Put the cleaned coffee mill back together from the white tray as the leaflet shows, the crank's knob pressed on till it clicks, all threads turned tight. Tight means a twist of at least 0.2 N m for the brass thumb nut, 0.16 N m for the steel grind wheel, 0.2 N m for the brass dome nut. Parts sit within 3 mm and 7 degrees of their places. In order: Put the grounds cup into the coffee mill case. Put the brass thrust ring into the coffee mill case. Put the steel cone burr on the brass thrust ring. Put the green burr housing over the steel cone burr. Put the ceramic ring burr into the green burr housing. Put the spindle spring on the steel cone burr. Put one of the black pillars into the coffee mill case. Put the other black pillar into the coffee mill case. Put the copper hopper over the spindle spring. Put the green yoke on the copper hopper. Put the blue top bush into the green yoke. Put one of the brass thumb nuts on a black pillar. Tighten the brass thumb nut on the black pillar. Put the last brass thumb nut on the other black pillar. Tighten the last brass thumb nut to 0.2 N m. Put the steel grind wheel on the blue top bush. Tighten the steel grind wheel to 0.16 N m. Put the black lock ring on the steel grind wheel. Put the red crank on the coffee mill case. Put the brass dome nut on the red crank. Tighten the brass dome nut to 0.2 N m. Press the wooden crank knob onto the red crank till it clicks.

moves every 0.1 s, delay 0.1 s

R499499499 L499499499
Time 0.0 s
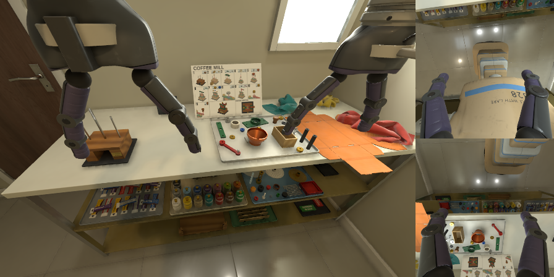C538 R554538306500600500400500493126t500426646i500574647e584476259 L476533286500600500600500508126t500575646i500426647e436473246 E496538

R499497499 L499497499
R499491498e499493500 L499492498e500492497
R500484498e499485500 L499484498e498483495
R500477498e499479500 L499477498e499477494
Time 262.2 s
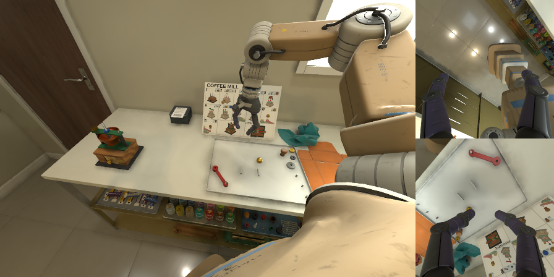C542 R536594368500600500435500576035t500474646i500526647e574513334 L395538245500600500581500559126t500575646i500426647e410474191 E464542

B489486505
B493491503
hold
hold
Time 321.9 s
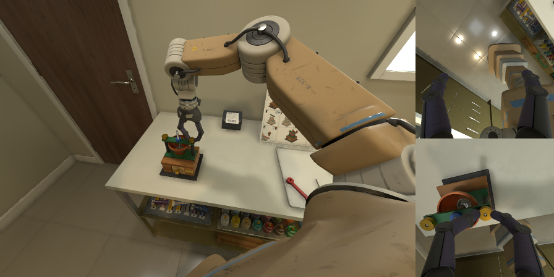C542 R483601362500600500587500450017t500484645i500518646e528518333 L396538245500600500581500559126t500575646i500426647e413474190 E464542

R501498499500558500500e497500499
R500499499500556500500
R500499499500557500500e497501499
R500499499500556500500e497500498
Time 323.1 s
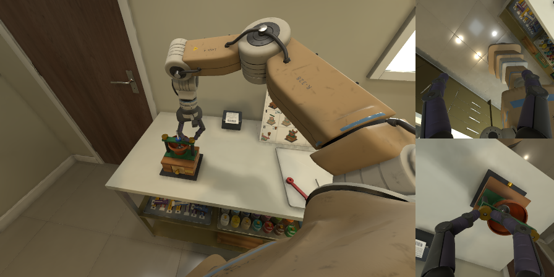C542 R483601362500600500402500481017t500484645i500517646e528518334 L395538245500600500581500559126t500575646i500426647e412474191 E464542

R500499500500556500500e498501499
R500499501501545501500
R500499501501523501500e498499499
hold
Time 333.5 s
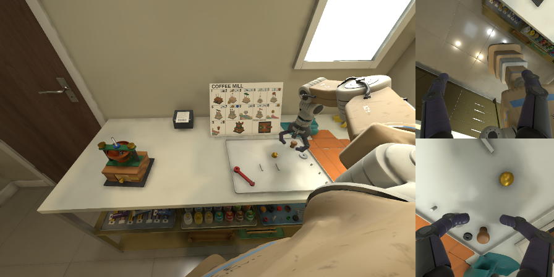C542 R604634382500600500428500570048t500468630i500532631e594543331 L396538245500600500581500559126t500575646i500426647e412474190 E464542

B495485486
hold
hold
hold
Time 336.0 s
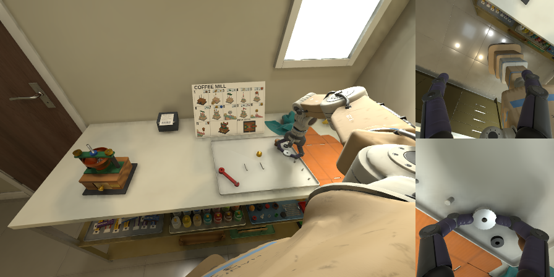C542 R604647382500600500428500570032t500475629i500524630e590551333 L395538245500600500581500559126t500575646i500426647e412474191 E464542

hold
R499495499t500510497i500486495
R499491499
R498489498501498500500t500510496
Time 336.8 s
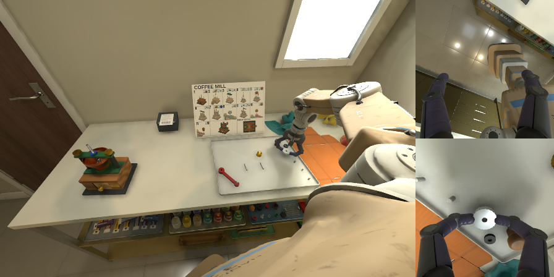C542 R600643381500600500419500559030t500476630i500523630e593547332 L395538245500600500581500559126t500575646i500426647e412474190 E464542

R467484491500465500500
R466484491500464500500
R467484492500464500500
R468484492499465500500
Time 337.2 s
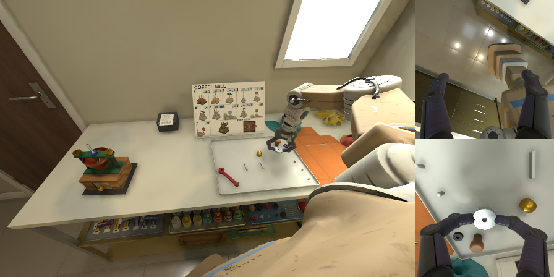C542 R587637378500600501401500513030t500476630i500523630e597542330 L395538245500600500581500559126t500575646i500426647e412474191 E464542

R467484491499464500500
R467484491500464500500
R467484492500464500500
R467484492500464500500
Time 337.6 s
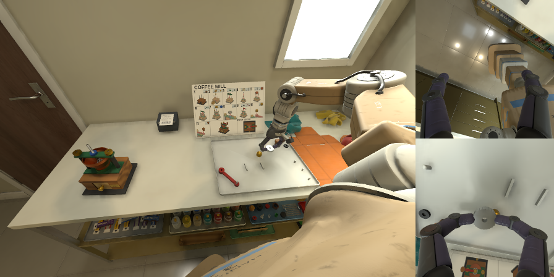C542 R573631375500600501408501461030t500476630i500523630e596539331 L395538245500600500581500559126t500575646i500426647e412474190 E464542

R467484492499464500500
R468485492499465501500
R466484491500464501500e485489507
R466484491500464500500e483487508
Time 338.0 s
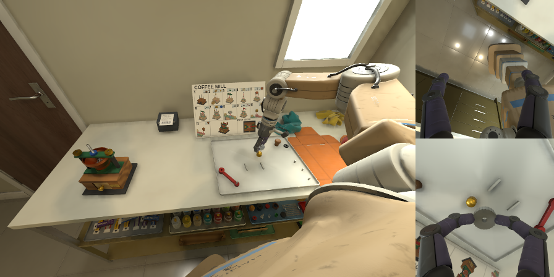C542 R560625372500600500439500420030t500476630i500523630e591536333 L395538245500600500581500559126t500575646i500426647e412474190 E464542

R468484491500464500500
R468484492500464500500
R467484492500464500500
R467484492499465500500
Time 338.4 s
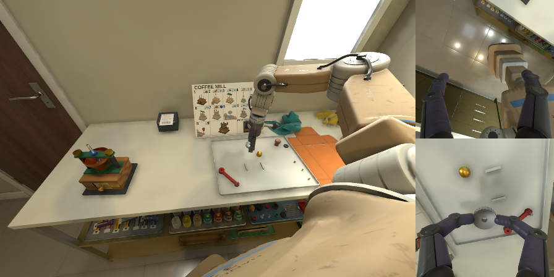C542 R546619369500600500487500401030t500476630i500523630e585532336 L396538245500600500581500559126t500575646i500426647e412474190 E464542

R466484491499464500500
R466484491500465501500
R463482491500463501500e472483504
R461481491500464500500e467484504
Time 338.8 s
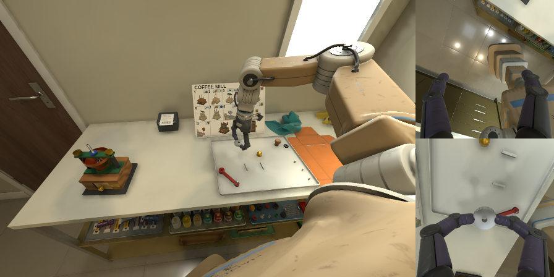C542 R532614366500600500538500408030t500476630i500523630e576527339 L396538245500600500581500559126t500575646i500426647e412474190 E464542

R459480490500464500500e464485503
R460481490500465500500e465486501
R460481490500464501500e465484498
R460481490500463501500
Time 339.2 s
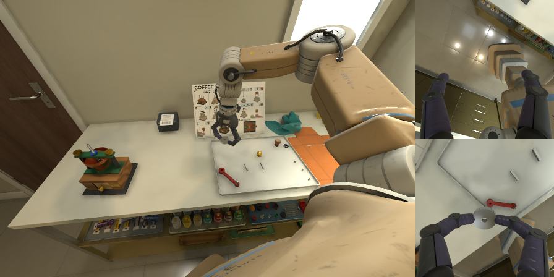C542 R515606363500600500579500439030t500476630i500523630e562521340 L396538245500600500581500559126t500575646i500426647e412474190 E464542

R461481490500464500500
R460481490500464500500
R460481490500464501500
R460481491500464501500
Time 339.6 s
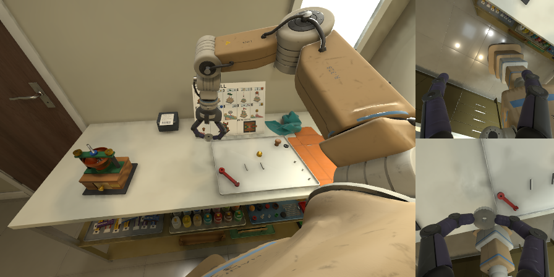C542 R499599359501600499599499487030t500476630i500523630e547514337 L396538245500600500581500559126t500575646i500426647e413474190 E464542

R461481491501464501500
R460481490501463500500
R461482490500464500500
R461482490500464500500
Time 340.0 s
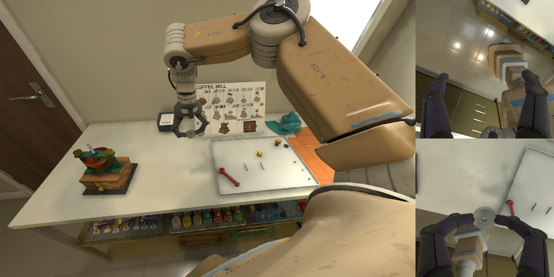C542 R482592356500600500592500539030t500476630i500523630e531509331 L396538245500600500581500559126t500575646i500426647e413474190 E464542

R462482491500465501500
R466483492500468501500
R474487494500475501500
R485491496501484501500
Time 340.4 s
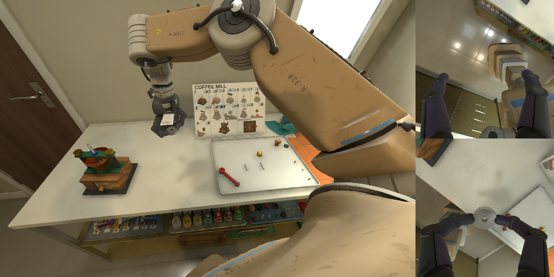C542 R466585352500600499564500577030t500476630i500523630e515508320 L396538245500600500581500559126t500575646i500426647e413474190 E464542

R495496498
R501498499500499500500
hold
R502499499500500500500
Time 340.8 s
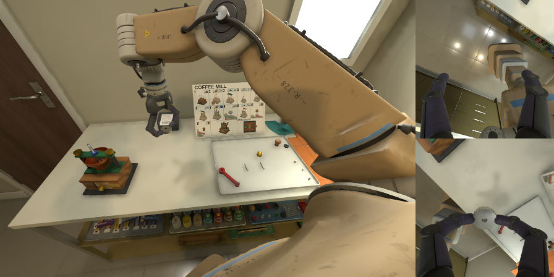C542 R463584352500600500557500582030t500476630i500523630e510508316 L396538245500600500581500559126t500575646i500426647e413474190 E464542

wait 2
R503499499
R504499499
R505500499
hold
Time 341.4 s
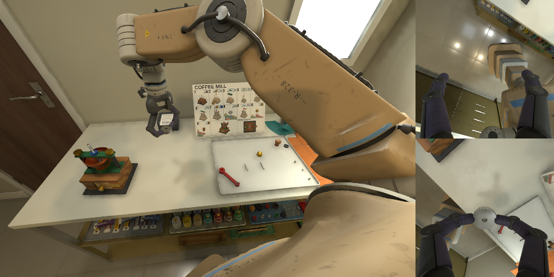C542 R464584352500600500556500583030t500476630i500523630e510508316 L396538245500600500581500559126t500575646i500426647e413474190 E464542

R504499499
hold
hold
B500501500
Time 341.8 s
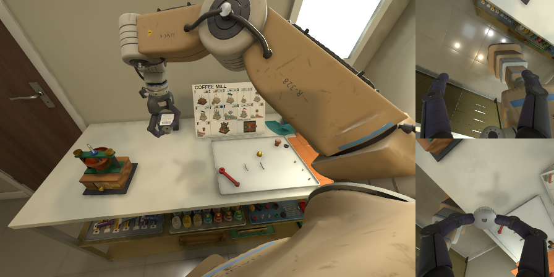C542 R464584352500600500556500583030t500476630i500523630e511508317 L396538245500600500581500559126t500575646i500426647e413474190 E464542

B504506500
B509516500
B516527499
B521537499
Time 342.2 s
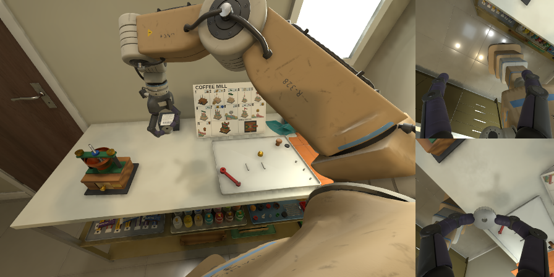C542 R464584352500600500556500583030t500476630i500523630e509508317 L396538245499600500581501559126t500575646i500426647e411474190 E464542

B526545500
B529551500
Rt500509496i500485492 B533556499
B534558499
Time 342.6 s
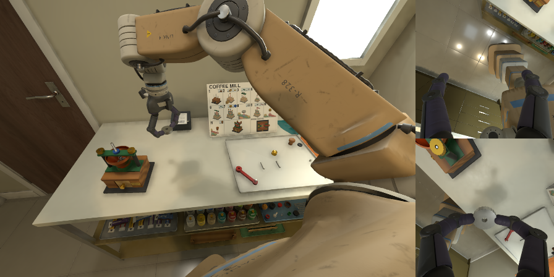C542 R464584352500600500556500583030t500476630i500523630e510508317 L395538245500600500581500559126t500575646i500426647e413474191 E464542

B533557500
B532555500
B530552500
B525543500
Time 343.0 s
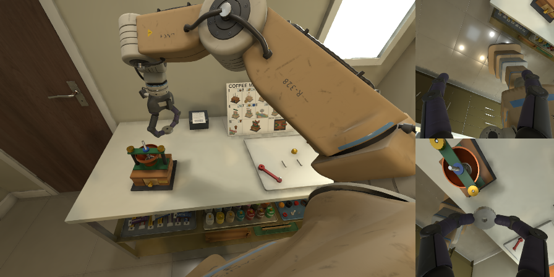C542 R464584352500600500556500583030t500476630i500523630e511508317 L396538245500600500581500559126t500575646i500426647e413474190 E464542

B521536500
B515525499
B509515499
hold
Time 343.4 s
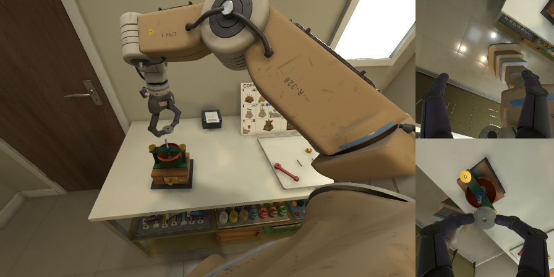C542 R465584352501600500556500583030t500476630i500523630e513507317 L397538245500600500581500559126t500575646i500426647e414474191 E464542

hold
hold
hold
hold
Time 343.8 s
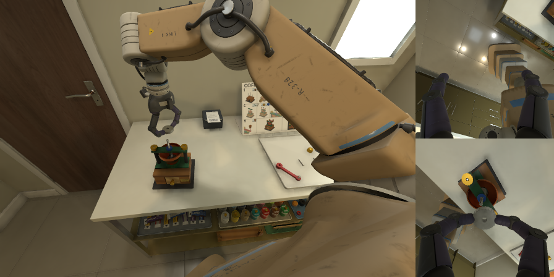C542 R465584352500600500556500583030t500476630i500523630e511507317 L396538245500600500581500559126t500575646i500426647e413474190 E464542

hold
hold
hold
R501508498
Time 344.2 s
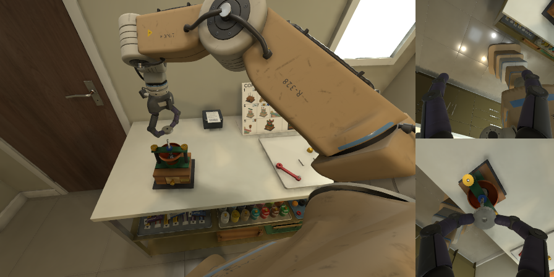C542 R464584352500600500556500583030t500476630i500523630e511508317 L396538245500600500581500559126t500575646i500426647e413474190 E464542

R498518497
R497521497
R498519498500499500500
R500514498
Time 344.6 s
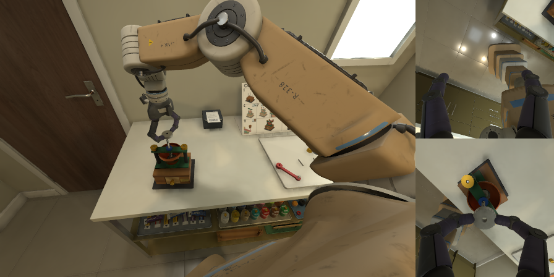C542 R463590351501600500556500583030t500476630i500523630e510511318 L396538245500600500581500559126t500575646i500426647e413474190 E464542

R501509498
R501503499
R502501499
hold
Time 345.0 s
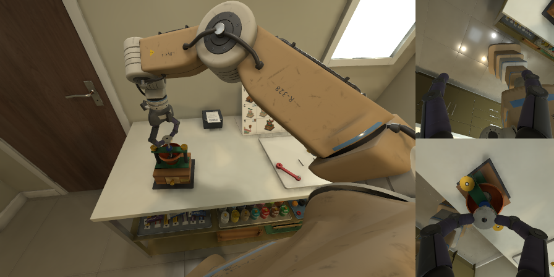C542 R462595351501600500556500583030t500476630i500522630e510513319 L396538245500600500581500559126t500575646i500426647e413474190 E464542

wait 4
R501498499
hold
hold
hold
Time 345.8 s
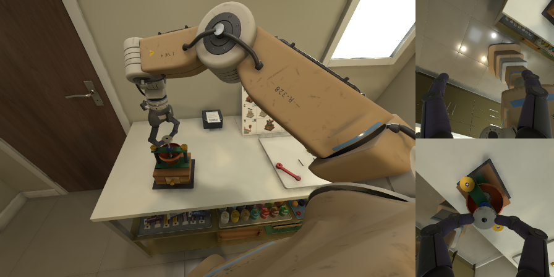C542 R462595351501600500556500583030t500476630i500522630e510513319 L396538245500600500581500559126t500575646i500426647e413474190 E464542

R502510499
R502520499
R502520499
R502513499500503501500
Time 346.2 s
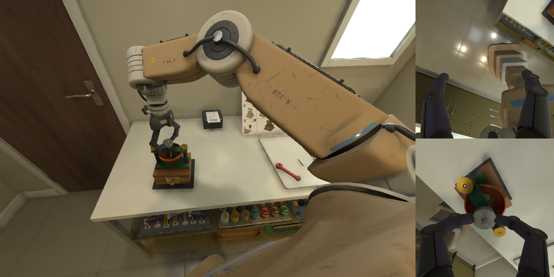C542 R462600351501600500556500583030t500476630i500522630e509516320 L396538245500600500581500559126t500575646i500426647e413474190 E464542

R502505499500516501500
R503501499500531500500
R502499499500546500500
R502499499500556500500
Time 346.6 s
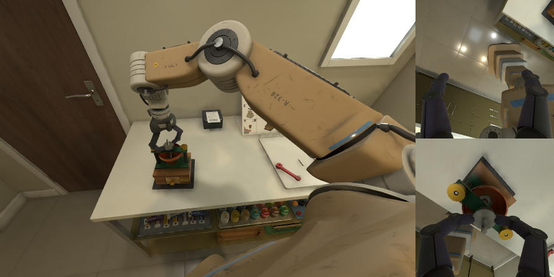C542 R462603351500600499578500562030t500476630i500522630e510519322 L396538245500600500581500559126t500575646i500426647e413474190 E464542

R502499498500559500500
R502499498500560500500e496507499
R502499498500561500500
R502499498500560500500e498502499
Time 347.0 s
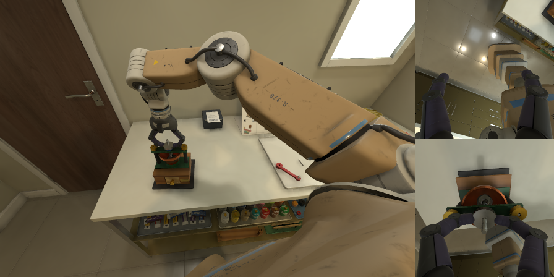C542 R462603351500600500598500482030t500476630i500522630e509522323 L396538245500600500581500559126t500575646i500426647e413474190 E464542

R502499498500561500500e499500499
R502499498500562500500e498499498
R502499499500561500500
R502499499500560500500e497502498
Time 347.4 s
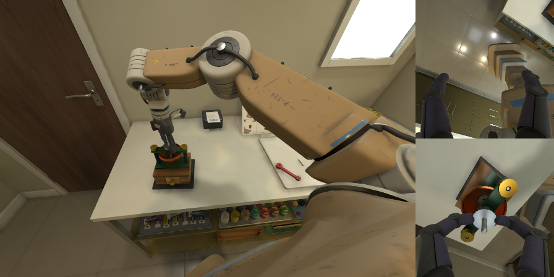C542 R462603351499600500550501413030t500476630i500522630e510522323 L396538245500600500581500559126t500575646i500426647e413474190 E464542

R502499499500562500500
R502499499500560500500e497502498
R502499499500562500500e496502497
R502499499500561500500e497500497
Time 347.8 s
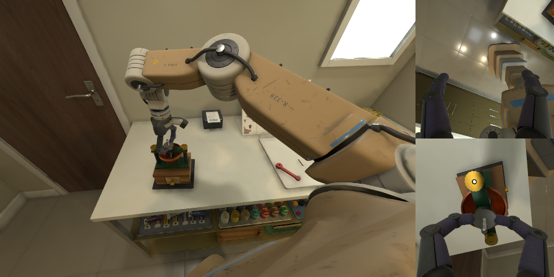C542 R462603351500600501465501406030t500476630i500523630e509523323 L396538245500600500581500559126t500575646i500426647e413474191 E464542

R502499499500561500500e496502497
R502499499500560500500e496502497
R502499499500561500500e497502498
R502499499500561500500e497503498
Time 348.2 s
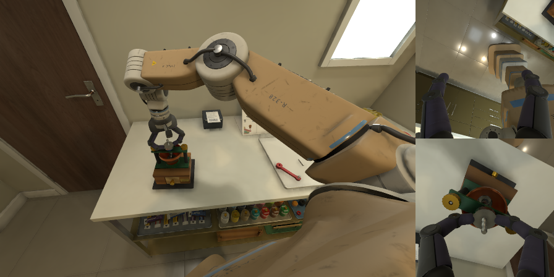C542 R462603351501600501406501467030t500476630i500523630e509523322 L396538245500600500581500559126t500575646i500426647e413474191 E464542

R502499499500562500500e497502498
R502499499500561501500e497502498
R502499499500562501500e497505499
R502499499500562501500e497503498
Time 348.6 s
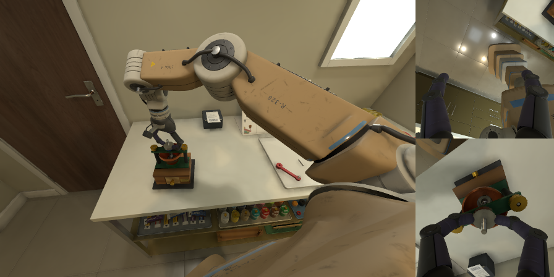C542 R462603351501600500414501551030t500476630i500522630e508523322 L396538245500600500581500559126t500575646i500426647e413474190 E464542

R502499499500561500500
R502499499500556500500
R502499498500537500500
R502499498500515500500
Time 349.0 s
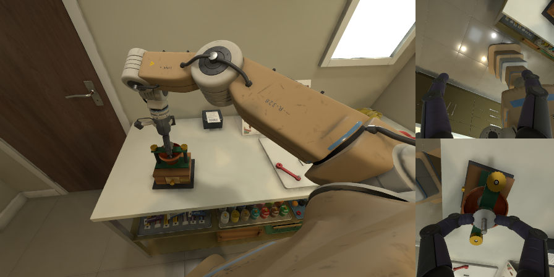C542 R462603351501600499483501598030t500476630i500522630e506526321 L396538245500600500581500559126t500575646i500426647e413474191 E464542

hold
hold
Rt500507497i500489496
R502499498501497501500t500502499i500496499
R502498498501488501500t500499500i500501500
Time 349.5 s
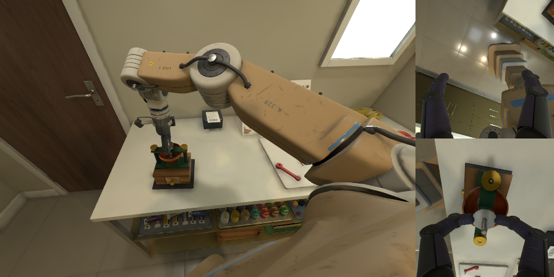C542 R462603351501600499485501599030t500476630i500522630e506526321 L396538245500600500581500559126t500575646i500426647e413474190 E464542

R502498498500478500500t500497500i500503500
R503498498500463500500t500495501i500505500e502491499
R503499499500449500500t500493501i500506500
R503499499500443501500t500496500
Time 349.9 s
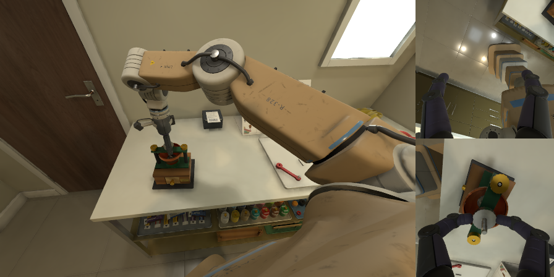C542 R462603351500600500456500590036t500473630i500525630e508524322 L396538245500600500581500559126t500575646i500426647e413474190 E464542

R502498499500443501500
R503498499500443500500t500501499i500501500
R502498499500442500500e498499498
R502499498500443500500e497504499
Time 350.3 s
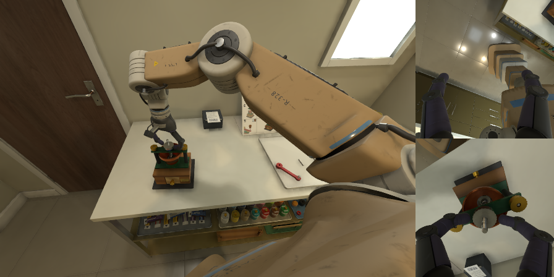C542 R462603351500600500404500527044t500469630i500530630e510519322 L396538245500600500581500559126t500575646i500426647e413474190 E464542

R502499499500442500500
R502499499500441500500e498502499
R502499499500442500500e497504499
R502499499500443500500e497504499
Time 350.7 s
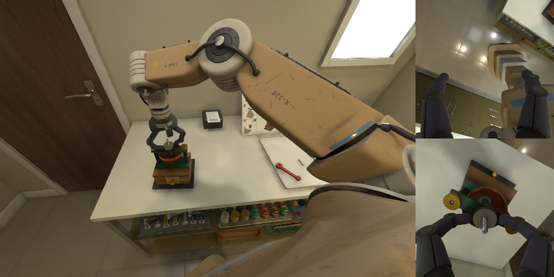C542 R462603351500600500415500447044t500470630i500530630e510519322 L396538245500600500581500559126t500575646i500426647e413474190 E464542

R502499499500443500500e496503498
R502499499500442500500e497504499
R502499498500442500500e497504499
R502499498500441500500
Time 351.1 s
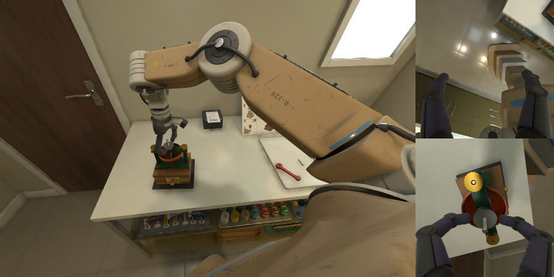C542 R462603351500600500481500402044t500470630i500530630e510519322 L396538245500600500581500559126t500575646i500426647e413474190 E464542

R502499499500443500500e497502498
R502499499500441500500e496504498
R502499499500441500500e497504499
R502499499500441500500e498502499
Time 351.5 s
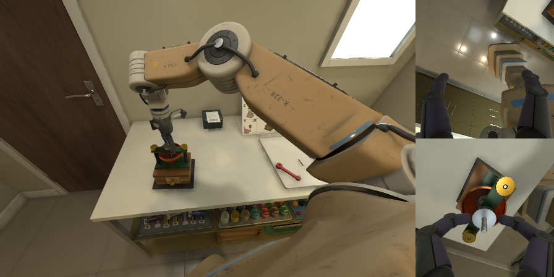C542 R462603351500600500560500420044t500470630i500530630e510519322 L396538245500600500581500559126t500575646i500426647e413474190 E464542

R502499499500442500500e498502499
R502499499500443500500e498502499
R501499499500442500500e498503499
R501499499500441500500e498503499
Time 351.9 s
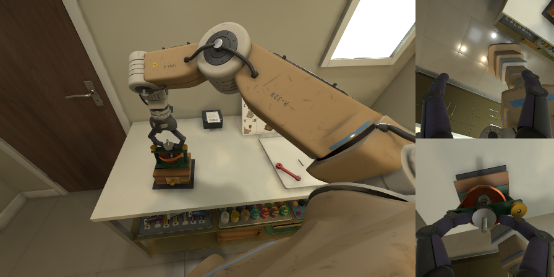C542 R462603351501600500600499491044t500470630i500530630e509519322 L396538245500600500581500559126t500575646i500426647e413474190 E464542

R502499499500441500500e498502499
R502498499500442500500
R502498499500441501500
R502498499500443501500
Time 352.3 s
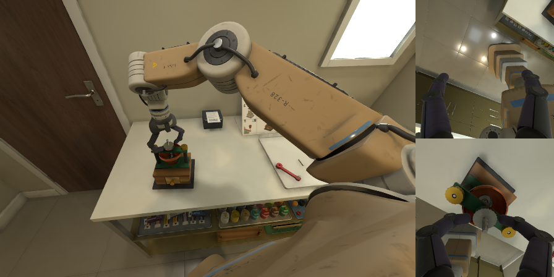C542 R462603351501600500572499569044t500470630i500530630e509519321 L396538245500600500581500559126t500575646i500426647e413474190 E464542

R502499499500446500500
R502499499500465500500
hold
hold
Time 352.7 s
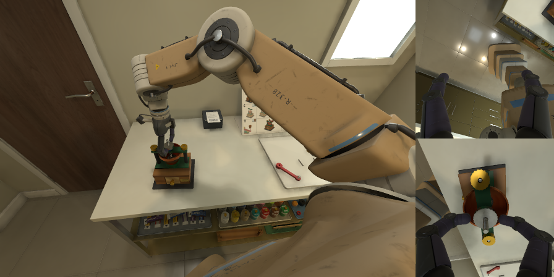C542 R462603351500600501510499599044t500470630i500530630e510514320 L396538245500600500581500559126t500575646i500426647e413474190 E464542

R502499499500500500500
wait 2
Rt500506500i500495500
hold
Ri500495500
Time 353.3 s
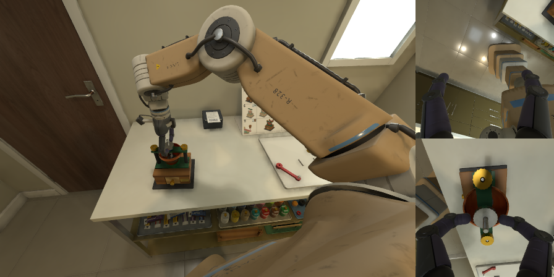C542 R463603351500600501508499600042t500471630i500529630e510514320 L396538245500600500581500559126t500575646i500426647e413474190 E464542

Rt500503500i500501500
Rt500500499i500496499
Rt500504498i500489496
R501499500t500508496i500482492
Rt500510496i500482492
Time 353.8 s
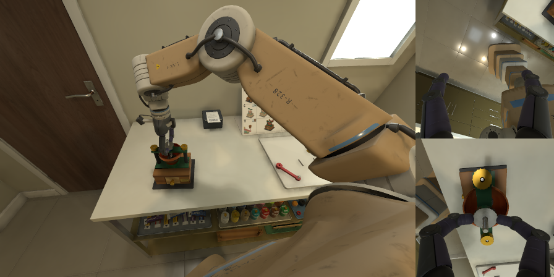C542 R463603351500600501508499600033t500475629i500525630e510514320 L396538245500600500581500559126t500575646i500426647e413474190 E464542

R501498499500502500500t500511496i500482492
R501498499500515500500
R501498499500530500500t500512495e498511503
R500498499500544500500
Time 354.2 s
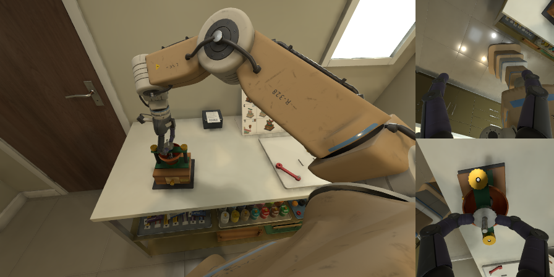C542 R462603351500600500522500598032t500475630i500524630e510515320 L396538245500600500581500559126t500575646i500426647e413474190 E464542

R500499499500554500500
R500499499501557500500
R500498500501557500500
R501499500500558500500
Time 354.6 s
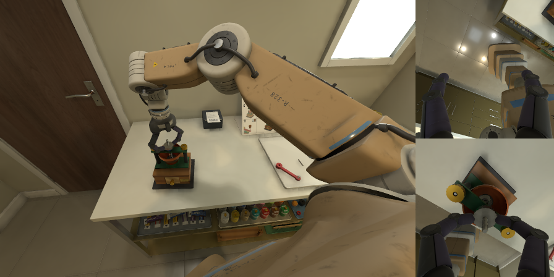C542 R462603351500600500582500557032t500476630i500524630e509520322 L396538245500600500581500559126t500575646i500426647e413474191 E464542

R501499500500559500500
R502499500500559499500e495505497
R502499500500559499500
R502499500501558499500e497502498
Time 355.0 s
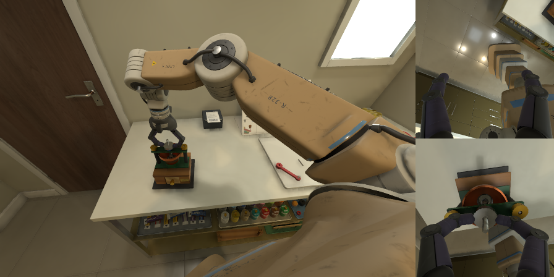C542 R462603351500600499597500477032t500476630i500524630e508523322 L396538245500600500581500559126t500575646i500426647e413474191 E464542

R502499500501559500500e499500499
R503499500500560500500e499500499
R503499499500559500500e498502499
R503499499500558500500e498502499
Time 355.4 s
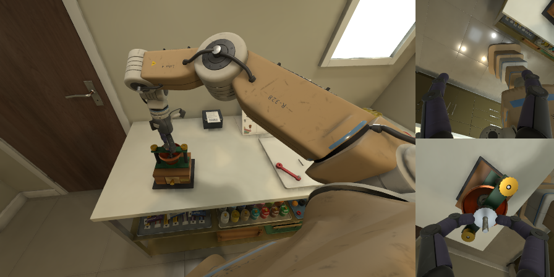C542 R462603351500600500548500412032t500476630i500524630e508523322 L396538245500600500581500559126t500575646i500426647e413474191 E464542

R503499499500558500500e498503499
R503499499500559500500e498503499
R503499498500558500500e499500499
R503499498500557500500e498502499
